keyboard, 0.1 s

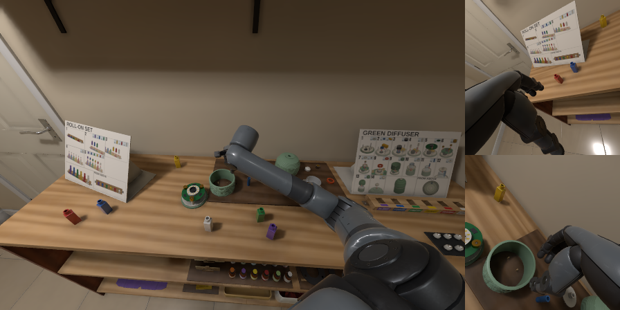R -8 460 508, 0 100 -1, -29 1 96, 37, tips 17 19 124, 26 72 125, 6 73 125, -13 40 67. L -547 320 72, -1 100 -1, 43 -1 -90, 96, tips 17 13 122, 29 -106 123, 6 -107 125, -18 -107 121. Base. Head -25 38. Camera 611, 0 62 79, 100 0 0

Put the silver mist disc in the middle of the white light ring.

R> d23 w6 e1 x3
